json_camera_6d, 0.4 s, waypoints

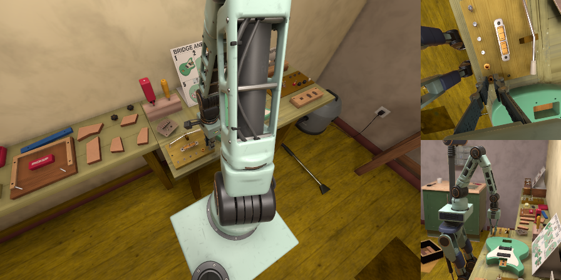R -4 20 748, 0 55 83, -49 -73 48, 15. Base. Camera 668, 0 -55 -83
{"arm": {"position": [-0.004, 0.020, 0.748], "rotation": [-0.872, 0.410, -0.268, -0.490, -0.726, 0.482], "gripper": 0.015}, "base": [0.000, 0.000, 0.000]}

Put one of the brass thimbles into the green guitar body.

{"arm": {"position": [-0.003, 0.005, 0.726], "rotation": [-0.872, 0.410, -0.267, -0.489, -0.727, 0.482], "gripper": 0.000}, "base": [0.000, 0.000, 0.000]}
